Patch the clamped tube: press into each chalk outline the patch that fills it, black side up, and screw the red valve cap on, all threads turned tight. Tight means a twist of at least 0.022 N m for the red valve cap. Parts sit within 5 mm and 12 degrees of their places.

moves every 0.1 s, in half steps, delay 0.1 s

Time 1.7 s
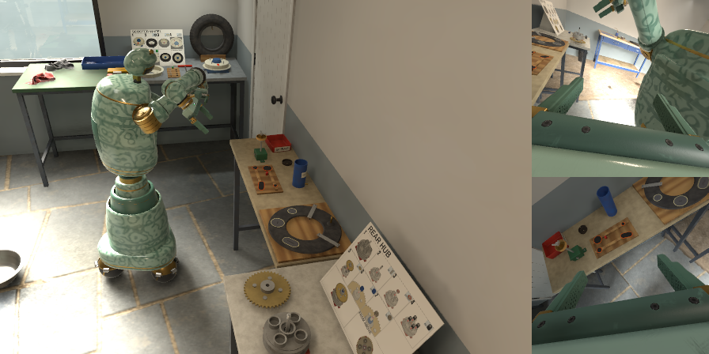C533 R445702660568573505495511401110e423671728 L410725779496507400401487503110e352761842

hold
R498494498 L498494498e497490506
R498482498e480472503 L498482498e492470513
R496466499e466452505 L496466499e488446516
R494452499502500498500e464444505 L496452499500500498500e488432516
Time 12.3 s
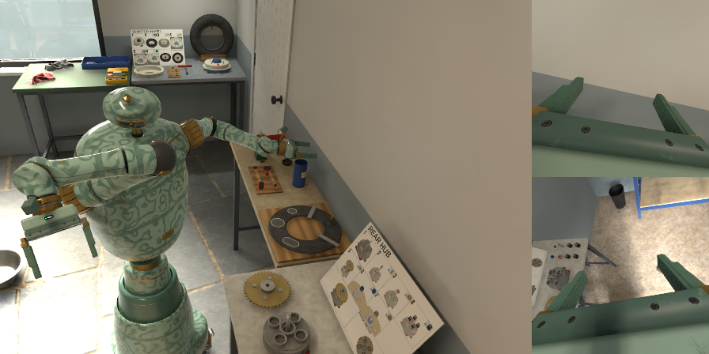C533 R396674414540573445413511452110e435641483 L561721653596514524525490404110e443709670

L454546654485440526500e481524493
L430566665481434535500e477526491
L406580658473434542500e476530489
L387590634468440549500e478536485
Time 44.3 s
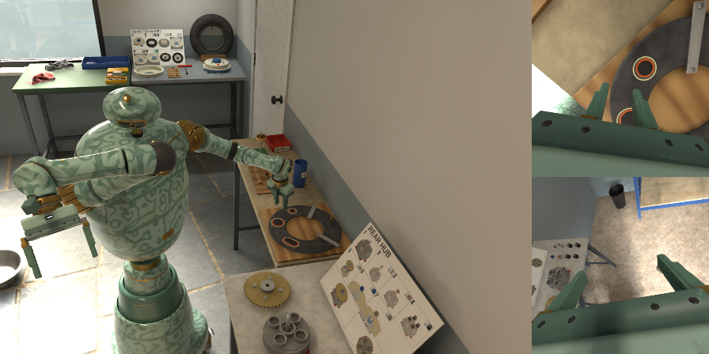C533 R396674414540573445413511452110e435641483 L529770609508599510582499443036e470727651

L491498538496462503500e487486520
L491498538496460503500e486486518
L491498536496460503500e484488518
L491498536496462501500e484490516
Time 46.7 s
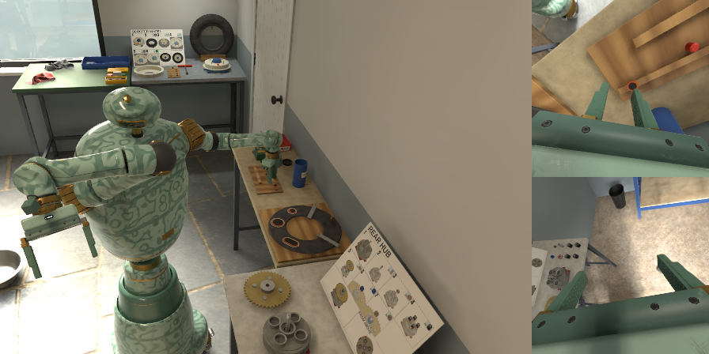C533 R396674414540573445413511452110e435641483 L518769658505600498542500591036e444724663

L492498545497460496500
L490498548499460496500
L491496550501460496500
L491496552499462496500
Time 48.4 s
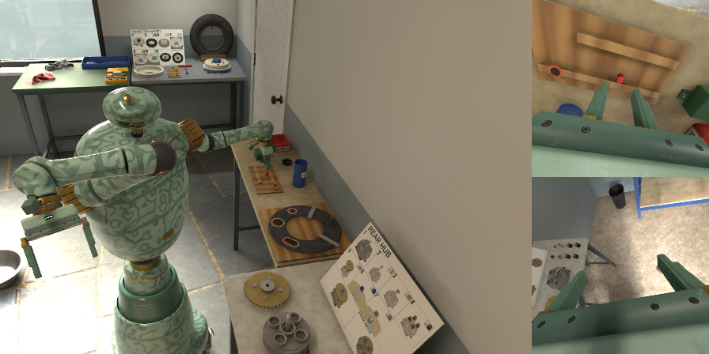C533 R396674414540573445413511452110e435641483 L513771687511599503474500596036e439726662

L495522497
L495534497
L496534499
L496530499
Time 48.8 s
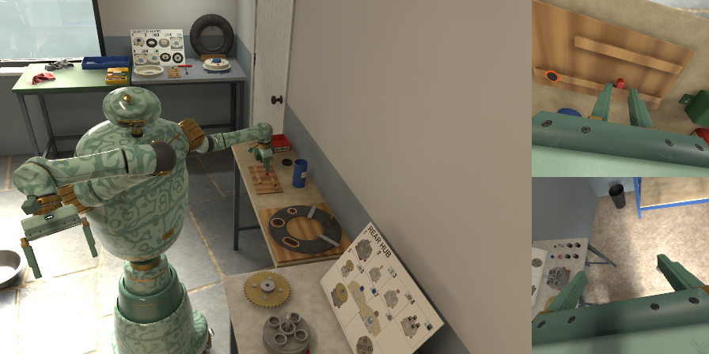C533 R396674414540573445413511452110e435641483 L512776687511599503474500596026e439729661

L498524500
L500516500
L500508500
hold
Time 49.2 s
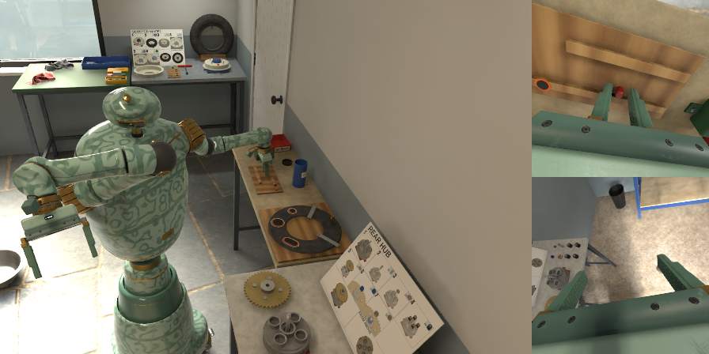C533 R396674414540573445413511452110e435641483 L512780686511599503474500596026e439730659

hold
L500498500502500500482
hold
hold
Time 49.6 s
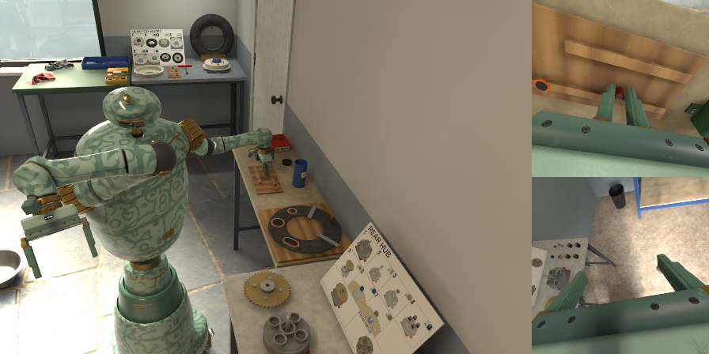C533 R396674414540573445413511452110e435641483 L512780686511599504474500596013e439730659

hold
hold
L498500500500500500495
hold
L500498500
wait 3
L505472491
L515448478
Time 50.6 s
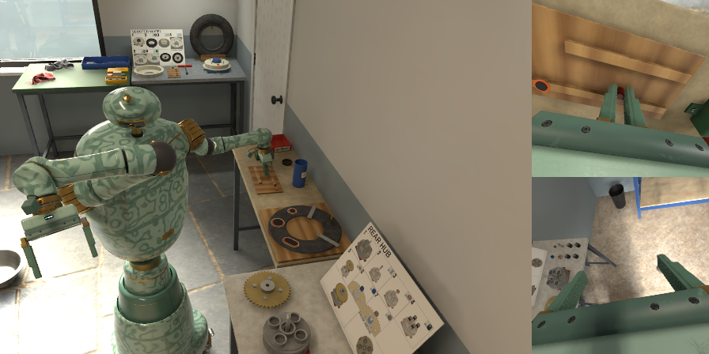C533 R396674414540573445413511452110e435641483 L512778686511599504474500596013e438729660

L535454449e523486509
L554474422498500500500e538492501
L566486408e550492499
L566492406e556490496
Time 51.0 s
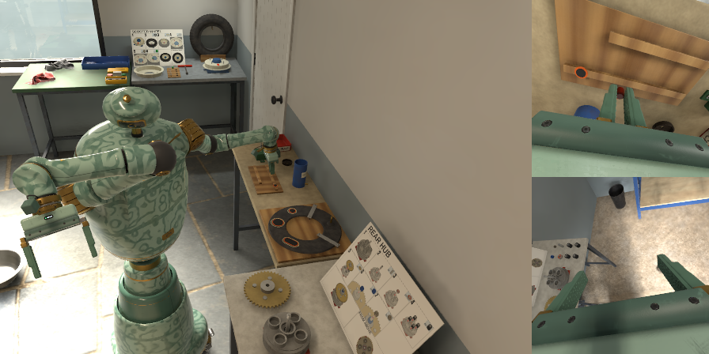C533 R396674414540573445413511452110e435641483 L523771672511599504473499596013e446727661

L564494407
L566490404
L566490406
L568490406e576478482
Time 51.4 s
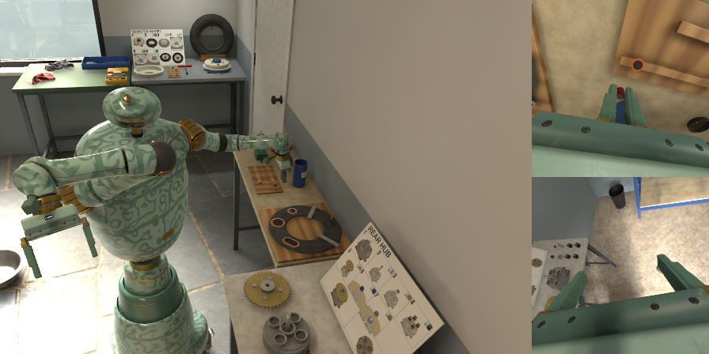C533 R396674414540573445413511452110e435641483 L537770652511599504474499596013e460722660

L568490406e579480473
L568488408e580482465
L568488408498500498500e579488455
L569488410498498498500e577502439
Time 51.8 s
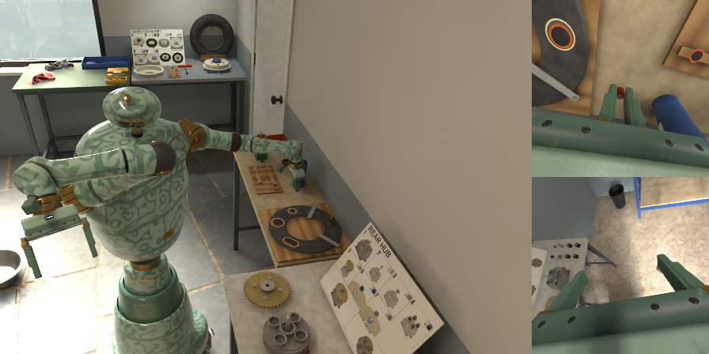C533 R396674414540573445413511452110e435641483 L551768632511599504474499596013e477718652

L568490408e572514424
L568490408e569516412
L568486406e567510402
L568484406
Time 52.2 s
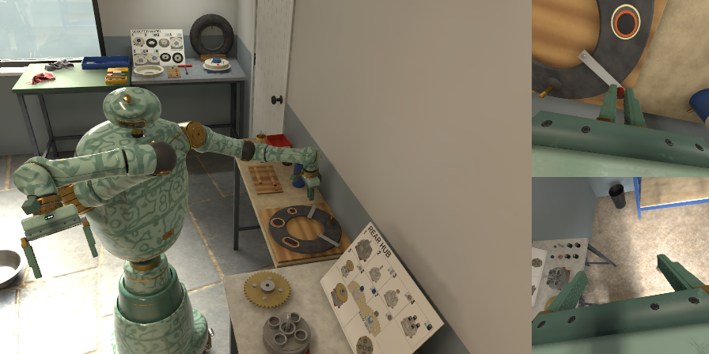C533 R396674414540573445413511452110e435641483 L565766612511599503473500596013e492721634

L568484406
L567484410
L555492426
L539502444
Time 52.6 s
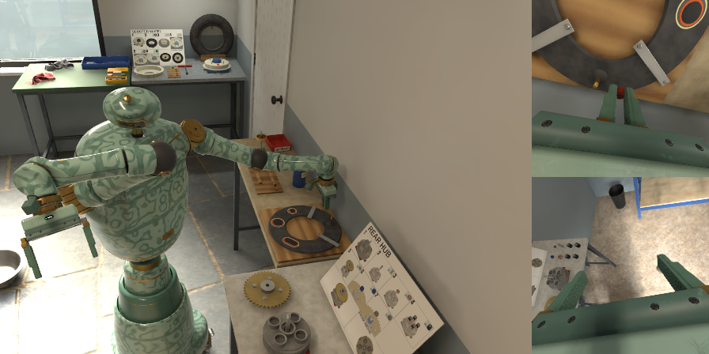C533 R396674414540573445413511452110e435641483 L579763594510599503473500596013e503716612

L520506469
L509502489
hold
hold
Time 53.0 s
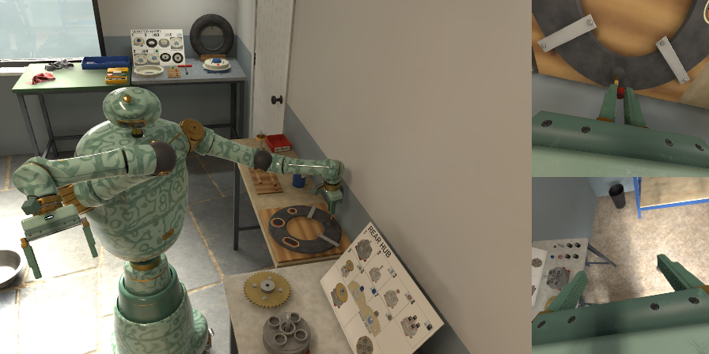C533 R396674414540573445413511452110e435641483 L581763590511599503474500596013e505714608

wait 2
L500502498
L499502494
L501502490
L501504490
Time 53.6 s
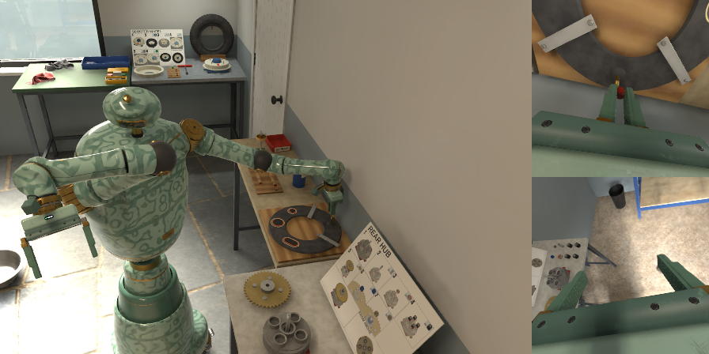C533 R396674414540573445413511452110e435641483 L581764589511599503474500597013e505714607

L499506494
L500506498
L500506500
L500506500
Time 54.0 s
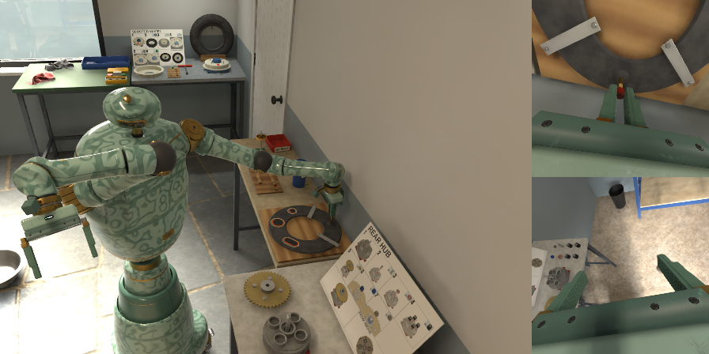C533 R396674414540573445413511452110e435641483 L581766588511599503474500597013e505714606

L500508500
L500508500
L500508500
L500508500
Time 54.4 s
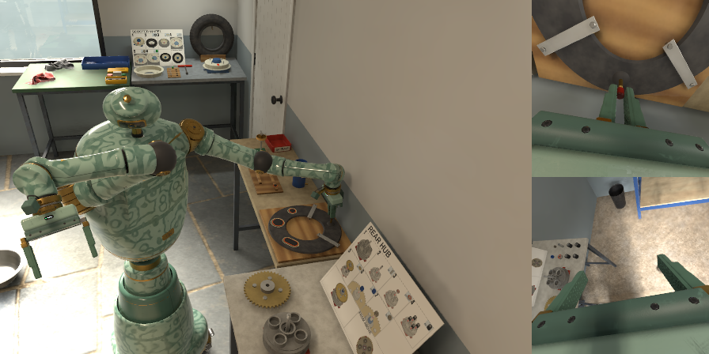C533 R396674414540573445413511452110e435641483 L582768588511599503474500597013e505714605

L498508500
L498508500
L500508498
hold
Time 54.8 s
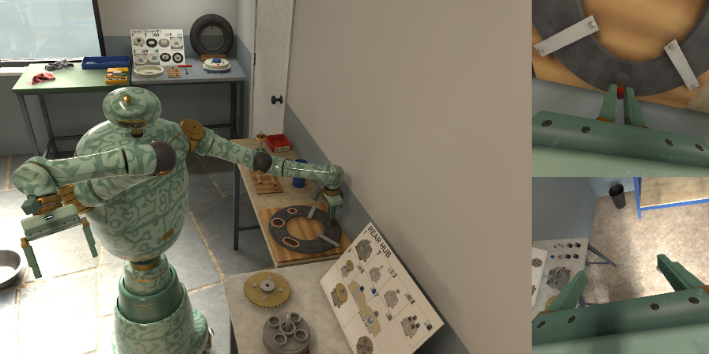C533 R396674414540573445413511452110e435641483 L582768588512599503474500597013e505714605

L500500498
hold
hold
hold
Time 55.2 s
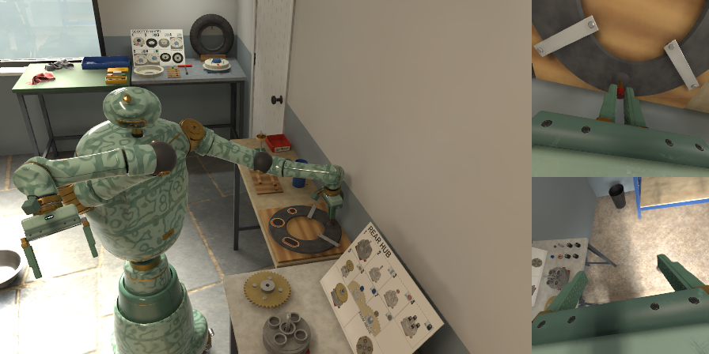C533 R396674414540573445413511452110e435641483 L582768588511599504474499596013e505714605

hold
hold
L498500500502540502500
L498502500508582503500
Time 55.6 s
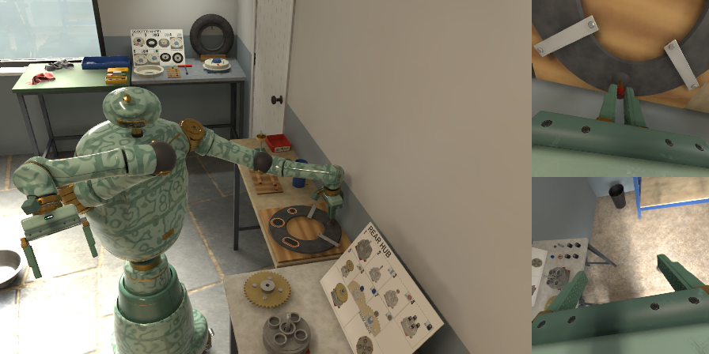C533 R396674414540573445413511452110e435641483 L582768588512599503493498600013e505714605

L498502502512602502500
L498502502512602502500
L500502502513602504500
L500502502515602504500
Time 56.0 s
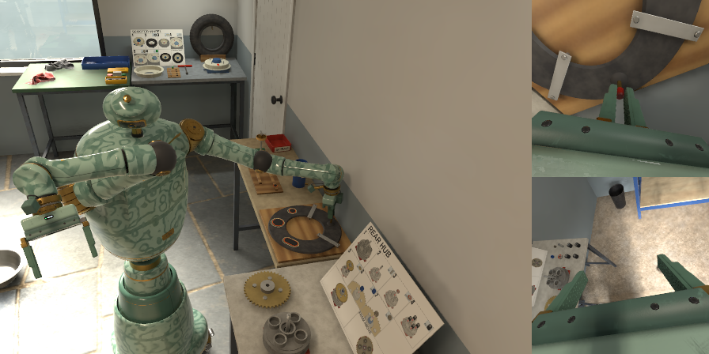C533 R396674414540573445413511452110e435641483 L582768589511599502563491578013e505714607

L500502500514602502500
L500502500514602502500
L502502500514602502500
L500502500512586502505
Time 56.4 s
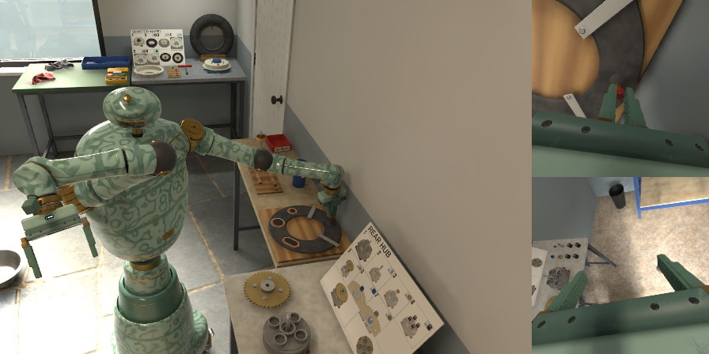C533 R396674414540573445413511452110e435641483 L582768589512599503597488522013e506712607

L498502498502514500500
L496502499492436499510
L495502497488394498508
L498498498487386496500
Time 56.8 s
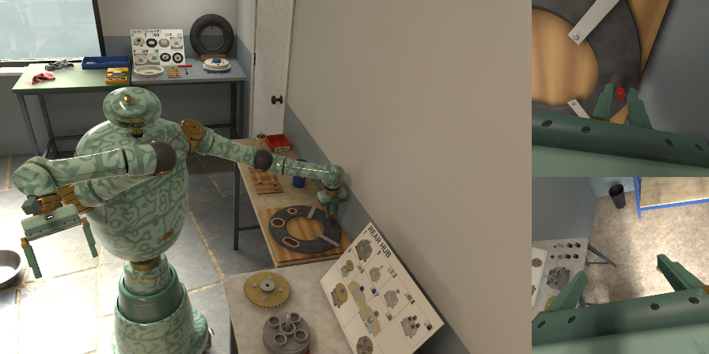C533 R396674414540573445413511452110e435641483 L582769589511599503588489547021e506713606

L497498496485388496500
L500500498485388496500
L500500498486386498500e501498496
L500500498486386498500
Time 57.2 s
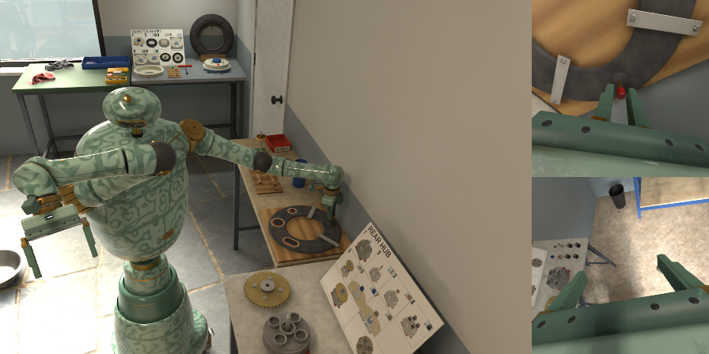C533 R396674414540573445413511452110e435641483 L582769588511599503524495597021e505714605

L502498500487388496500
L502498500487388496500
L500498500485388496500
L500498500485386496500
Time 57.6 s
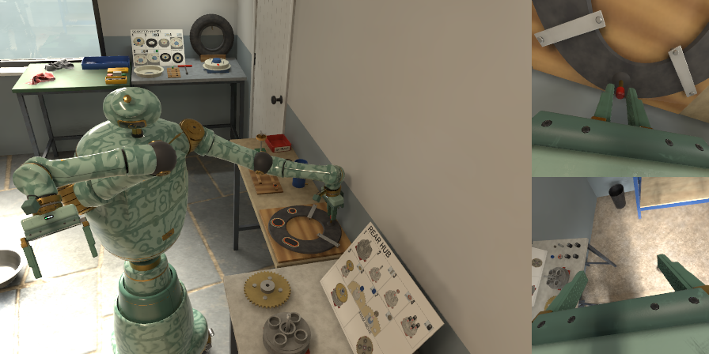C533 R396674414540573445413511452110e435641483 L582769588512599503436505577021e505714604

L500500502486388498500
L500500502488402498488
L500500500498478498500
L498500500508562501500
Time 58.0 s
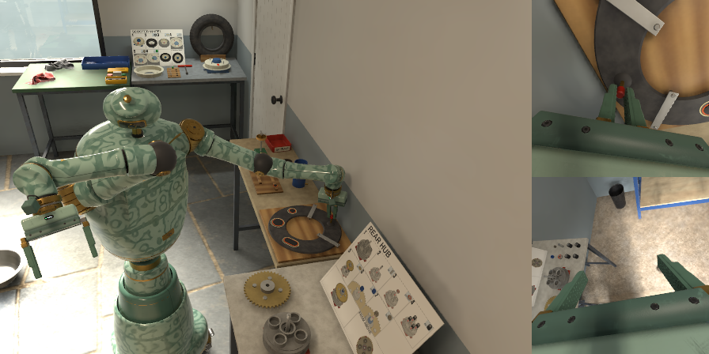C533 R396674414540573445413511452110e435641483 L582769588511599503409509540013e505715603

L498500500512606502500
L498500500515614504500
L498500500515614504500
L498500500513612504500
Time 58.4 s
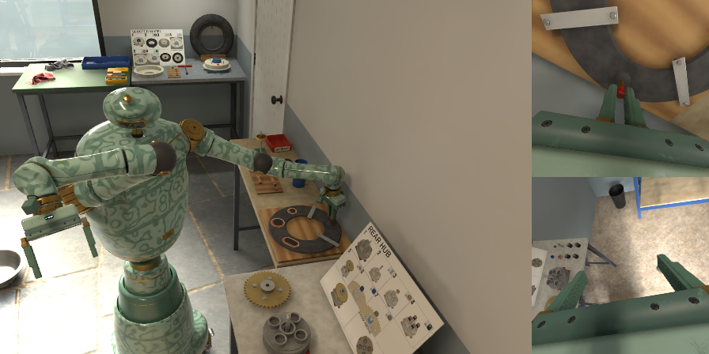C533 R396674414540573445413511452110e435641483 L582769588512599503465501594013e505714604

L498500500513614504500e503490508
L500500500515614504500
L498500500514612502500
L500500498514610502500
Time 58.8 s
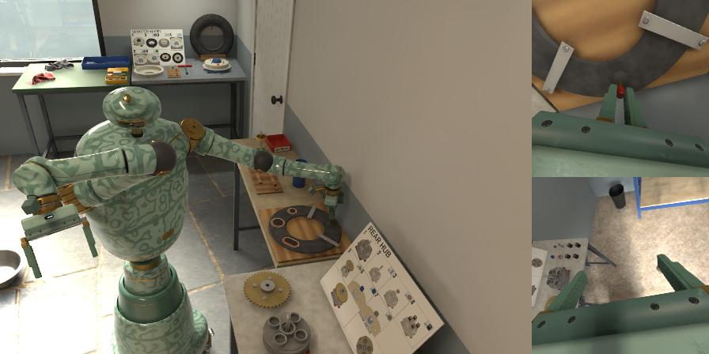C533 R396674414540573445413511452110e435641483 L582769589511599502546493589013e506713605

L500500498515612504500
L498500498515614504500
L498500498514614502500
L498500498512598500500
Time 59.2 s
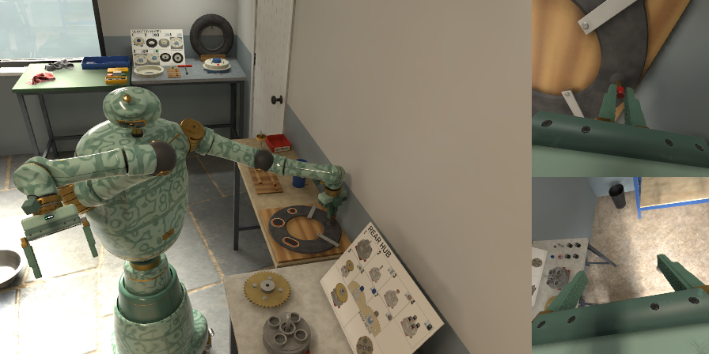C533 R396674414540573445413511452110e435641483 L582769589511599503598489516013e506712606

L498500498502520500500
L498500498494438497510
L498500498488396498508
L500498498485388496500
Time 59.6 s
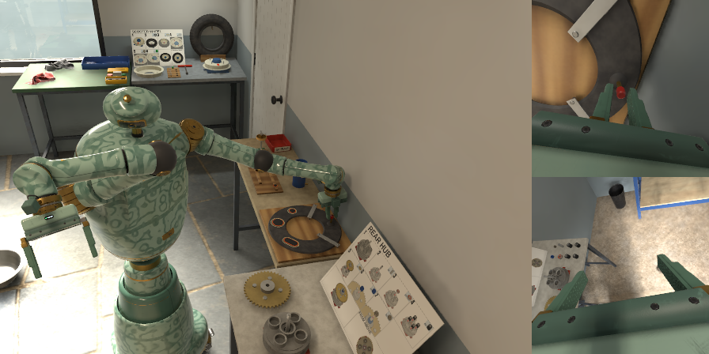C533 R396674414540573445413511452110e435641483 L582769588511599503582489556021e506713605

L500498500485386496500
L500498500487388496500e500500500
L500498502488388498500
L500498502486386498500
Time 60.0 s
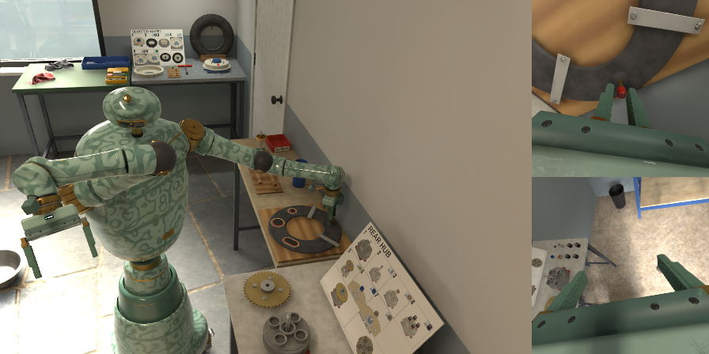C533 R396674414540573445413511452110e435641483 L582769588511599503524494597021e506713605

L498500500485386496500
L498500500487386496500
L500498500487388496500
L500498500485388496500
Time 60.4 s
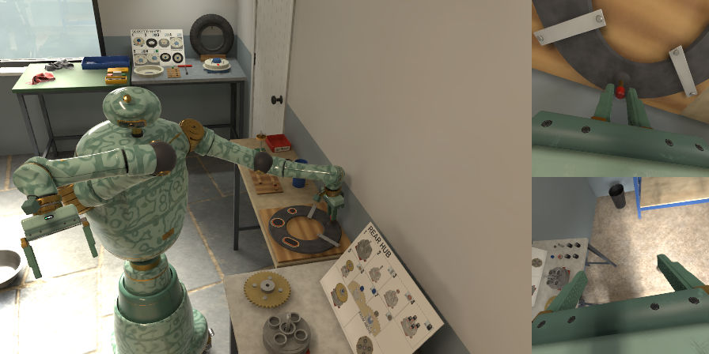C533 R396674414540573445413511452110e435641483 L582769588511599503445503583021e505714603

L500498500485388496500
L500500500485386496500
L498500500485388496500
L498500500488404498488e500502500
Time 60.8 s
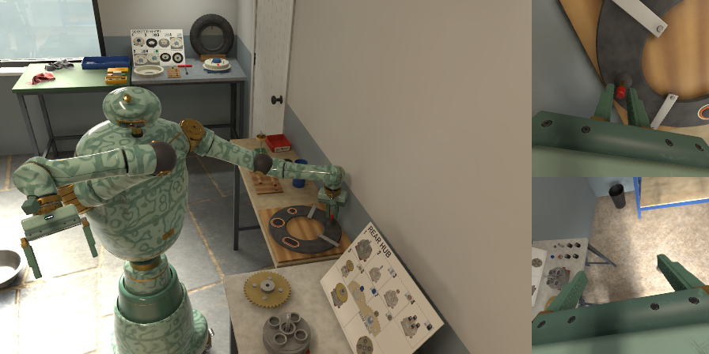C533 R396674414540573445413511452110e435641483 L582769588512599503402511514021e505715602

L498498500498480500500
L498498502508562503500
L498498502514604502500
L498498500514614502496
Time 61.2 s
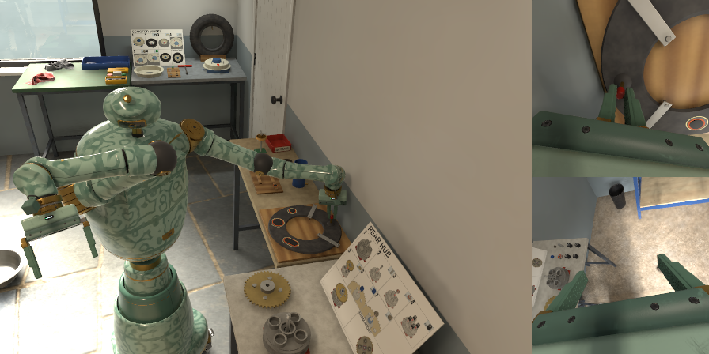C533 R396674414540573445413511452110e435641483 L582769588511599503407509536013e505714603

L500500500514614502504
L500500500513614504500
L500500500513614504500
L500500500514612502500
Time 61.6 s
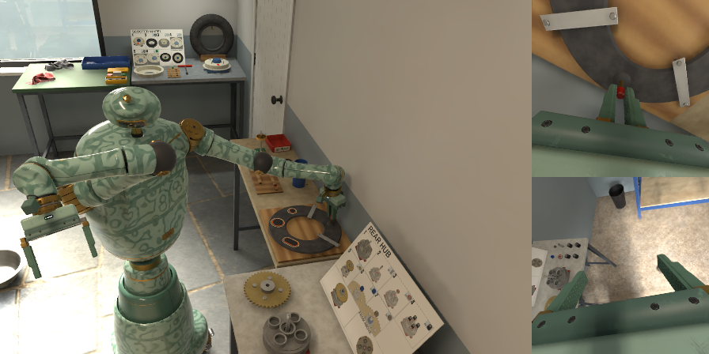C533 R396674414540573445413511452110e435641483 L582769588511599503466501594013e506713604

L500500500514612502500
L500500500515612504500
L500500500515612504500
L500500498514614502500
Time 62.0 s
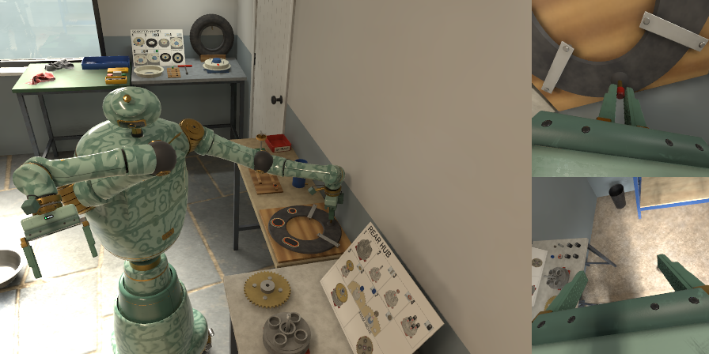C533 R396674414540573445413511452110e435641483 L582769589511599503545493589013e506713605

L500500498514614502500
L500500498514612502500
L500500498514612502500
L500500498512604502500
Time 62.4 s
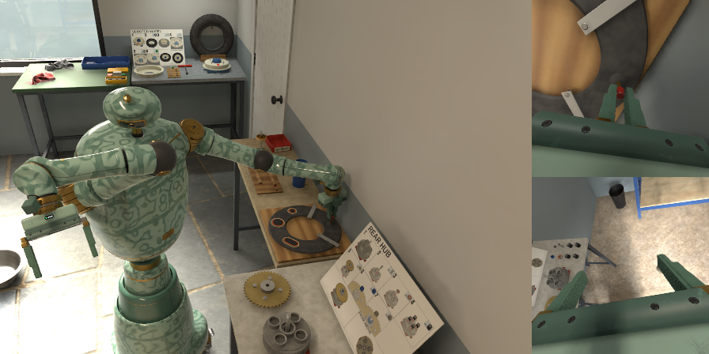C533 R396674414540573445413511452110e435641483 L582769589511599503596489526013e506712605

L499500496508568501500
hold
L497500496
hold
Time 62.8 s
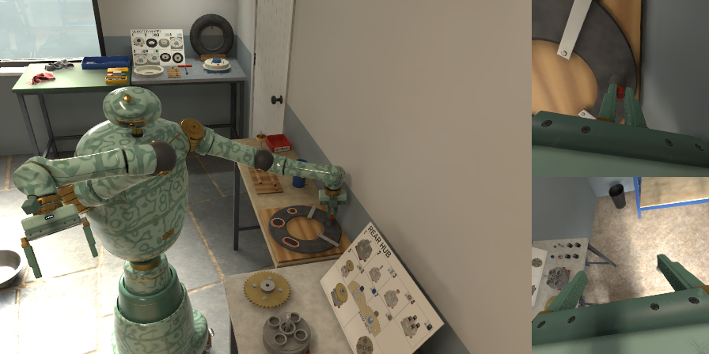C533 R396674414540573445413511452110e435641483 L582769589511599503599489496013e506712605

L497500496500500500500
hold
hold
L498498500500500500500
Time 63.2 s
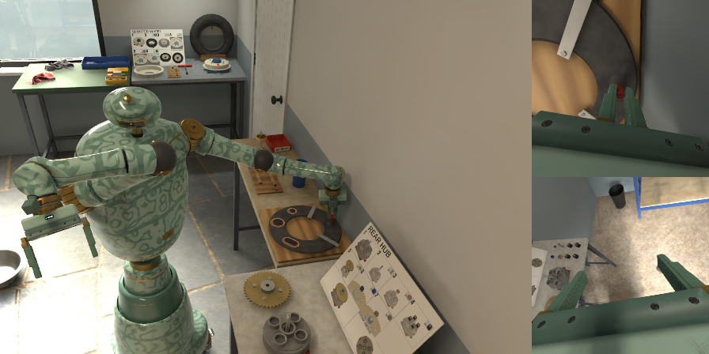C533 R396674414540573445413511452110e435641483 L582769589511599503599489495013e506712605

hold
hold
hold
L498498500500500500500
hold
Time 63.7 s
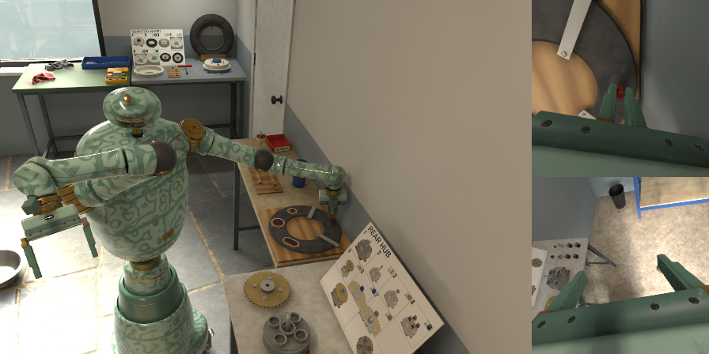C533 R396674414540573445413511452110e435641483 L582769589511599503599489495013e506712605

hold
hold
L498498500498490498510
L500498500494452497508
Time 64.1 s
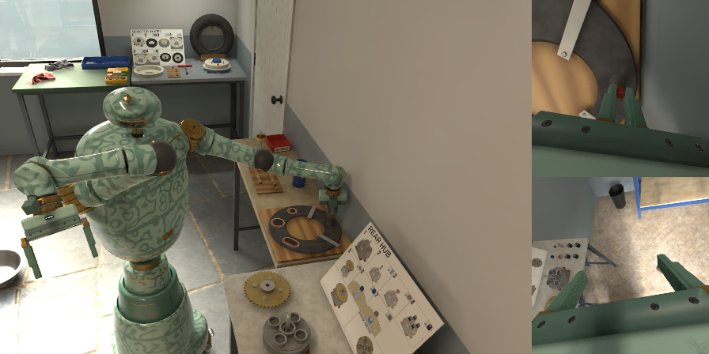C533 R396674414540573445413511452110e435641483 L582769589511599503599490495018e506712605

L500500500489412495500
L500500498487390496500
L500500500488386498500
L500498500486388498500
